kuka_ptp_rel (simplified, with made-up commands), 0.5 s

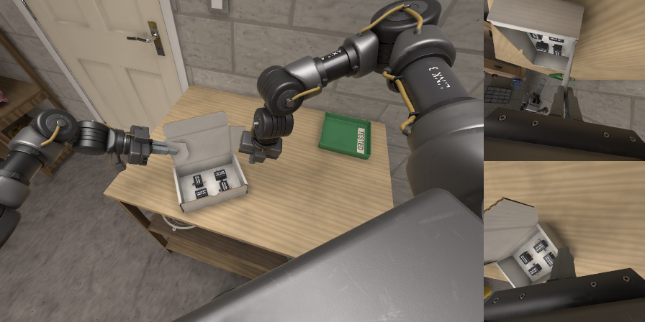R joints 96 38 -115 122 -63 -22 21, 486 -233 123, 28 7 -96, -48 -85 -20, 0. L joints 65 14 -60 56 -68 22 25, 598 -15 155, -13 -86 -49, 99 -15 1, 5. Torso joints 778. Base. Head -24 53. Camera 117 -31 666, 55 -25 -80, -41 -91 0

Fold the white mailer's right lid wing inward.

R: PTP_REL {A1 -1.35, A2 11.64, A3 5.00, A4 -11.35, A5 5.95, A6 17.56, A7 5.00}
R: GRIP(0.9)
L: PTP_REL {A1 0.07, A2 -0.03, A3 -0.04, A4 -0.14, A5 -0.03, A6 0.09, A7 -0.04}
L: GRIP(0.0)
